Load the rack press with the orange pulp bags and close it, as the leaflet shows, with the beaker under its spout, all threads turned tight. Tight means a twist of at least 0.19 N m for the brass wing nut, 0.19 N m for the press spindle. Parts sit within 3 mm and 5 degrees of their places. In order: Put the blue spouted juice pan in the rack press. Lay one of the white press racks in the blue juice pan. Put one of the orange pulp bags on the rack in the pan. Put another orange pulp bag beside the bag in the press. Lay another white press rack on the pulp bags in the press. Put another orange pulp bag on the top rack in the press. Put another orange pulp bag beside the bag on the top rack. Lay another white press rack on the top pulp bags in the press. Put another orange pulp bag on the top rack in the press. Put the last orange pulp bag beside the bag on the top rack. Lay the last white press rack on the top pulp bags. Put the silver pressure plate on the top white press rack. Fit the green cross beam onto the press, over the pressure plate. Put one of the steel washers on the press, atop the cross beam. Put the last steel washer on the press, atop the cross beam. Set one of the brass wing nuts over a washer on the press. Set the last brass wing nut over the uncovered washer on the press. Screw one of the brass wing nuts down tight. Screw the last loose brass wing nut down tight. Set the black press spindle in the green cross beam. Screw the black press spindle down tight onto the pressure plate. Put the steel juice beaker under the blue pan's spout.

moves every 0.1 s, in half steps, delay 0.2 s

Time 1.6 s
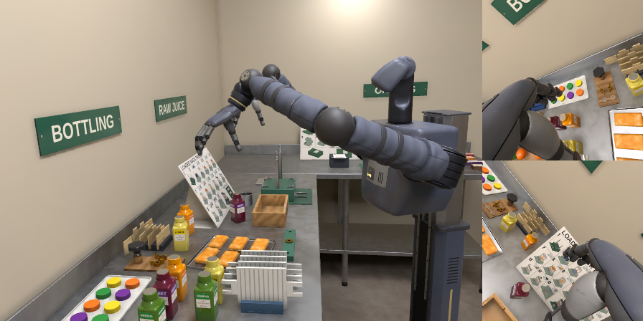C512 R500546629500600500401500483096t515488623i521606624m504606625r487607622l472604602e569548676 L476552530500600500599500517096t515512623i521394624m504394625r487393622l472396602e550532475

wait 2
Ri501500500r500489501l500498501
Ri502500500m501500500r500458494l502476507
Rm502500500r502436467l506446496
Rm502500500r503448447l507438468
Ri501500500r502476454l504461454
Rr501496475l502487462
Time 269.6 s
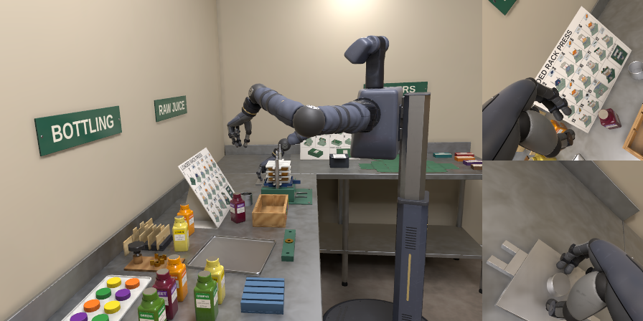C512 R525644778500600500402500518042t515518624i524575625m507576625r490540566l478539560e619558766 L493564617500600499575500434020t514471624i524436625m506436625r490459566l478460559e544535530

R500500500t500504500i500496500m500496500
Rt500504500i500496500m500496500
Rt500504500i500496500m500496500
Rt500504500i500496500m500496500
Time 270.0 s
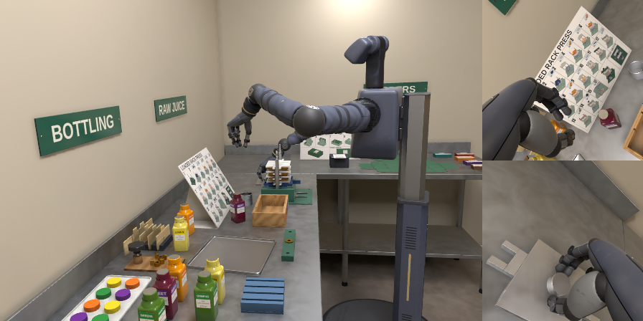C512 R525644778500600500402500518033t515522624i524570625m507571625r490540566l478539560e619558766 L493564617500600499575500434020t514471624i524436625m506436625r490459566l478460559e544535530

Rt500499500i500496500m500496500
Rt500501500i499500500m500501500
Rt501510498i499497499m499497499r500500499l501500499
Rt502521495i499493498m499493498r500500497l501500497
Rt502526492i499489497m499489496
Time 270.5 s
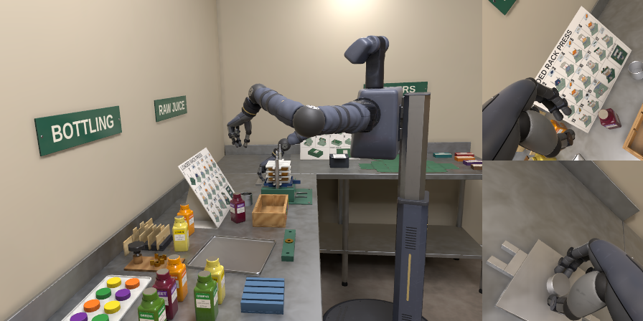C512 R525644778500600500402500518030t515523625i523568625m507569625r490540566l479539560e619558766 L493564617500600499575500434020t514471624i524436625m506436625r490459566l478460559e544535530

Rr500500497
Ri499488497m500489496r500500497l501500497
hold
Ri498488497r500500497
Rr500500497l500500498
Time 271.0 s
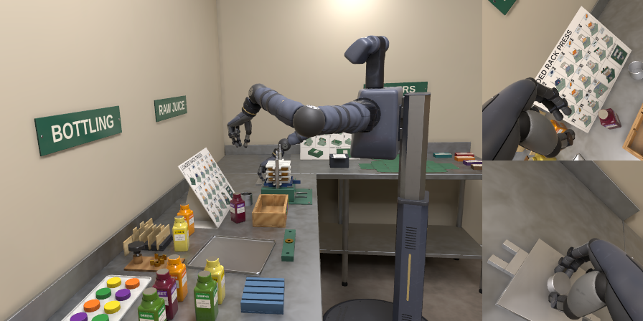C512 R525644778500600500402500518026t516526624i524567625m506568625r490540562l479539556e619558766 L493564617500600499575500434020t514471624i524436625m506436625r490459566l478460559e544535530

hold
R500496500
R500484500r500501498l500501498
R500466500
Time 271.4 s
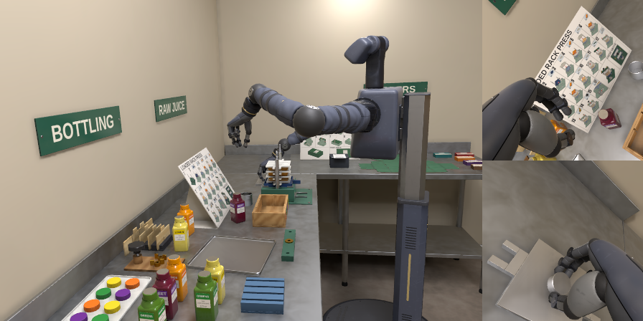C512 R525644778500600500402500518026t515526624i524567625m506568625r490540559l479539553e619558766 L493564617500600499575500434020t514471624i524436625m506436625r490459566l478460559e544535530

R498434501
R496404501t501523493m500488496r499501499l500501499
R492390500
R490390499e507452511
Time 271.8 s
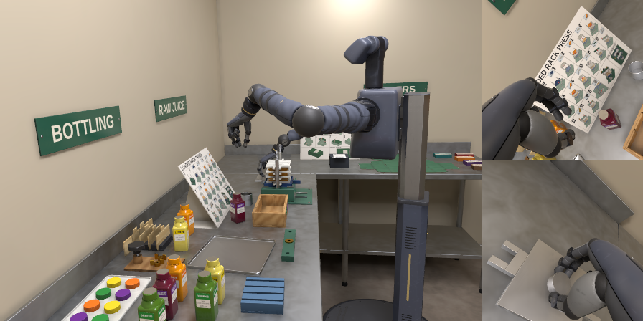C512 R525632779500600500402500518026t515526624i524567625m506568625r490541557l479540551e622552768 L492564617500600499575500434020t514471624i524436625m506436625r490459566l478460559e544535530

R486394498r500502499l500501500e500452506
R481394494e499452502
R482396484
R485398474
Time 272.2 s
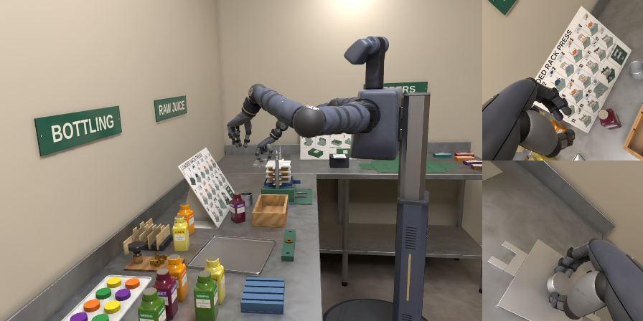C512 R522613779500600500402500518026t515526624i524567625m506568625r490542556l478541551e623544770 L492564617500600499575500434020t514471624i524436625m506436625r490459566l478460559e544535530

R489402461
R492404451
R497412441e499454496
R505420430
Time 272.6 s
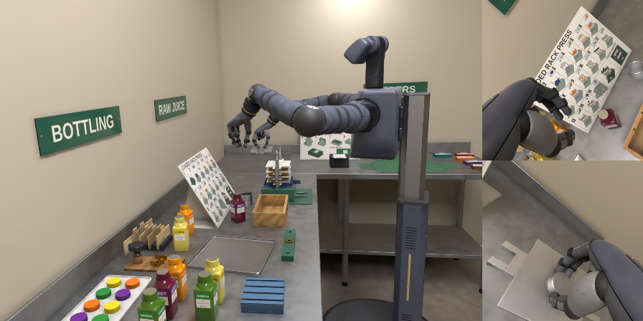C512 R519590771500600500402500518026t515526624i524567625m506568625r490543556l478542551e623534769 L493564617500600499575500434020t514471624i524436625m506436625r490459566l478460559e544535530

R513432422501500498500
R521442417
R527454410
R532466407
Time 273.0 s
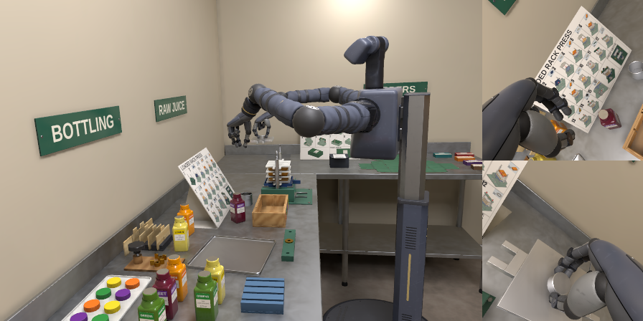C512 R521575755500600500402500518026t515526624i524567625m506568625r490543556l478542551e624526769 L492564617500600499575500434020t514471624i524436625m506436625r490459566l478460559e544535530

R535480406e503478497
R537490405e497480495
R537504405e490484493
R537514405
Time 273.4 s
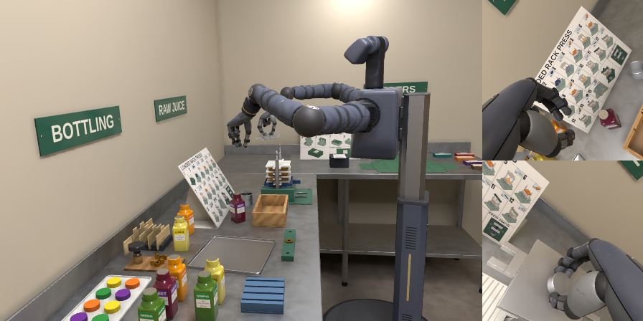C512 R527571738500600501402500518026t515526624i524567625m506568625r490543556l478542551e624523768 L492564617500600499575500434020t514471624i524436625m506436625r490459566l478460559e544535530

R539520407
R535518412
R523510446
R508500480
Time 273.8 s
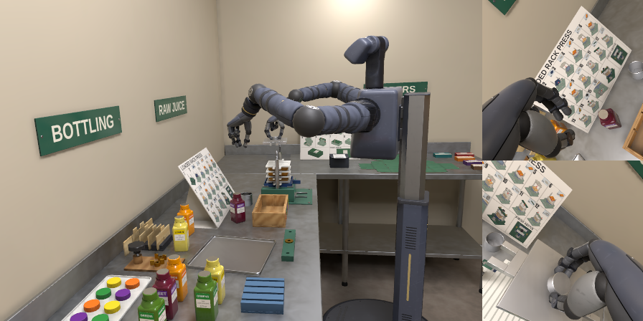C512 R536575715500600501402500518026t515526624i524567625m506568625r490543556l478542551e620520766 L493564617500600499575500434020t514471624i524436625m506436625r490459566l478460559e544535530

hold
hold
hold
hold
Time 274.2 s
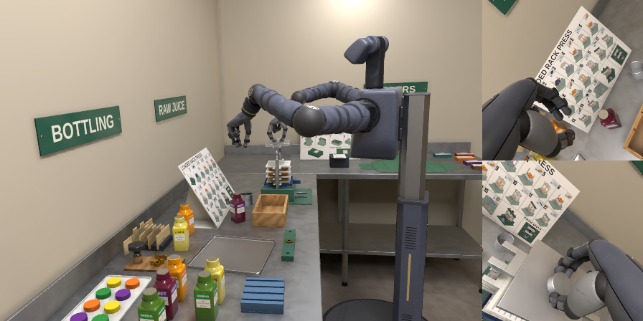C512 R537576713500600500402500518026t515526624i524567625m506568625r490543556l478542551e618520766 L492564617500600499575500434020t514471624i524436625m506436625r490459566l478460559e544535530

R503516497501502502500
R505538497501504504500t503523493m499487495e496514501
R504552499e495520503
R502552501e493524502
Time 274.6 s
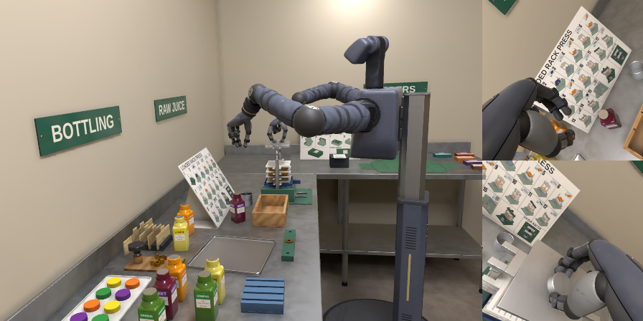C512 R537580712499600501402499519026t515526624i524567625m506568625r490543556l478542551e618522766 L493564616500600499575500434020t514471624i524436625m506436625r490459566l478460559e544535530

R501542498e493522502
R501528498502500501500e494514500
R502520499e494508498
R502520499
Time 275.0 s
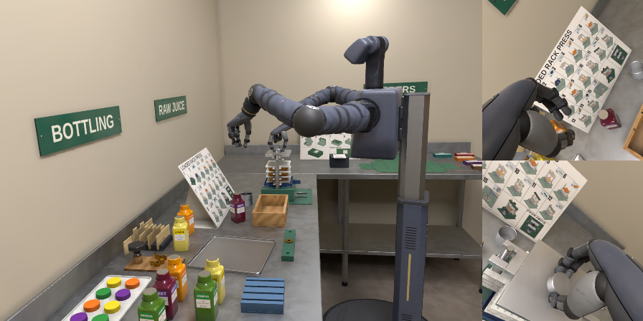C512 R537589712499600500402499520026t515526624i524567625m505567625r490543556l478542551e617526766 L492564617500600499575500434020t514471624i524436625m506436625r490459566l478460559e544535530

hold
R502500501
hold
hold
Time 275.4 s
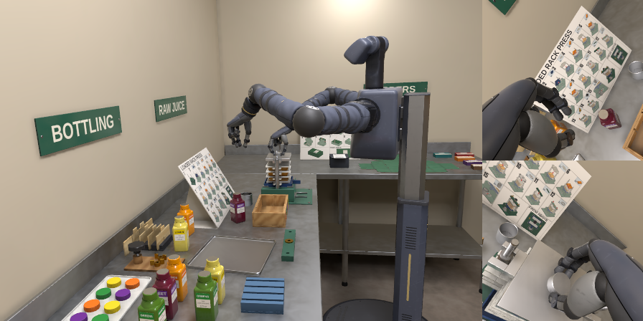C512 R537593713499600501402498520026t515526624i524567625m505567625r490543556l478542551e616528766 L492564617500600499575500434020t514471624i524436625m506436625r490459566l478460559e544535530

hold
R500496500
R500506500
R500526500
R501534498
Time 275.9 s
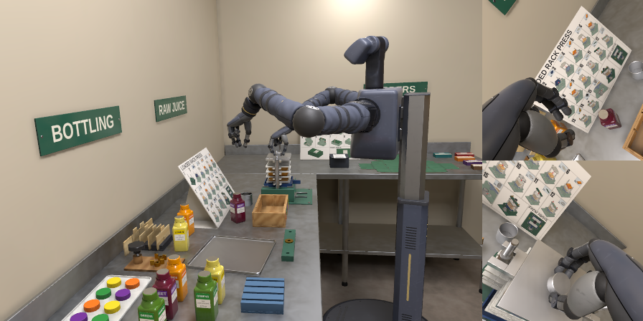C512 R537593713499600501402498520026t515526624i524567625m505567625r490543556l478542551e616529766 L492564617500600499575500434020t514471624i524436625m506436625r490459566l478460559e544535530

R502526499
R502510499
R502502499t501523493
hold
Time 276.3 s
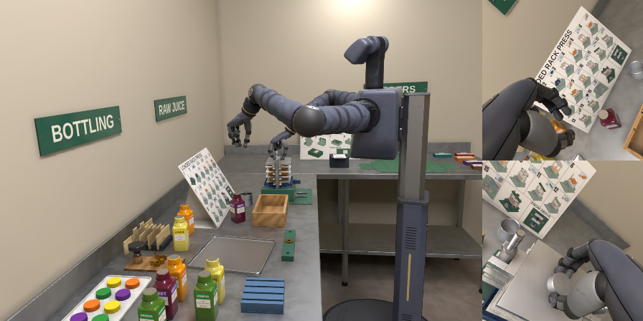C512 R537600713499600501402498520026t515526624i524567625m505567625r490543556l478542551e615532766 L492564617500600499575500434020t514471624i524436625m506436625r490459566l478460559e544535530

hold
R500496500
R500498500t501512497i499494498m500494497
Rt500501500i500501500m500499500
Rt500499500i500502500m500502500
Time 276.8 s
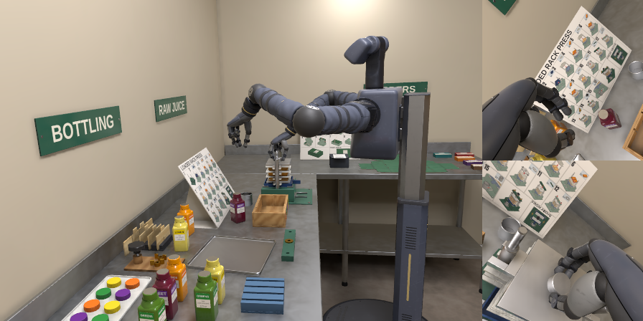C512 R537600712499600501402498520026t515526624i524567625m505567625r490543556l478542551e615532766 L493564617500600499575500434020t514471624i524436625m506436625r490459566l478460559e544535530

Rt500497500i500503500m500503500
R502500501t500497500i500504500m500504500
Rt500493500i500507500m500507500r500499502l500499501
Rr500499504l500500503
Rt500496500m501504500l500499503
